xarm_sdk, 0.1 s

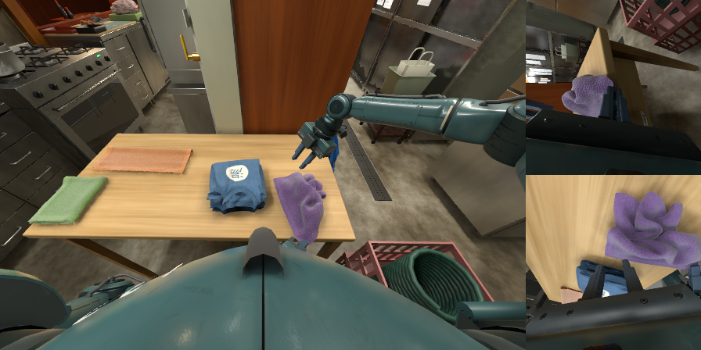R 534 -123 913, -1 39 -92, -82 -53 -21, 32. L 291 -117 808, 59 -63 -50, -35 36 -87, 3. Base. Head 0 49. Camera 107 0 1328, 66 0 -75, 0 -100 0
right.set_servo_cartesian([533.9, -122.9, 913.2, -166.9, 19.0, -52.9])
right.set_gripper_position(247)
left.set_servo_cartesian([291.4, -116.6, 807.6, -119.9, -0.5, -136.4])
left.set_gripper_position(21)
base.move(0.0, 0.0, 0.0)
head.move(0.1, 48.8)

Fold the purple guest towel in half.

right.set_servo_cartesian([532.0, -104.4, 895.4, -171.0, 18.6, -60.7])
left.set_servo_cartesian([291.5, -116.6, 807.2, -120.0, -0.5, -136.4])
left.set_gripper_position(7)
base.move(-0.1, 0.0, 0.0)
